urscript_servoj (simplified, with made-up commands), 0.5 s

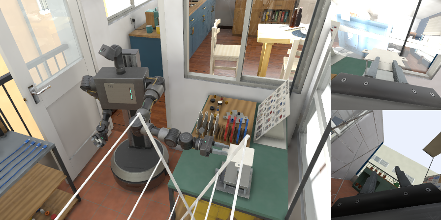R joints -33 -4 0 108 -21 47 116, 344 -174 712, 81 19 55, -31 -67 68, 50. L joints 81 -13 86 88 2 1 99, 600 698 981, 23 97 0, 97 -23 0, 35. Torso joints 552. Base. Camera 1454 572 1862, -79 -16 -59, -15 99 -6
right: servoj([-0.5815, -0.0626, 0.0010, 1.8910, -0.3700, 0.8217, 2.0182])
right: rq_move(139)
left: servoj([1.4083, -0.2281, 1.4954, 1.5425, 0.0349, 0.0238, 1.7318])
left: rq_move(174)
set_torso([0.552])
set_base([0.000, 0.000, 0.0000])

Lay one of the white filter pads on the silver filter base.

left: servoj([1.4028, -0.2217, 1.4974, 1.5135, 0.0312, 0.0445, 1.7379])
left: rq_move(255)
set_base([0.000, 0.000, -0.0004])
